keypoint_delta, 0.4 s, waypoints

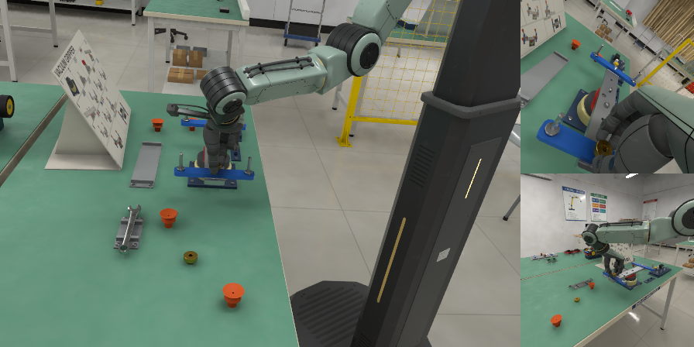R -47 512 957, 1 100 4, 6 -4 100, 18, tips 20 37 149, 32 74 150, 8 74 149, -14 51 67. Base. Camera 1432, 6 48 87, 99 -11 0

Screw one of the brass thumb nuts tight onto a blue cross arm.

R499501501503500513502501485t504519495i498489496m500493498r500500500 B500500501
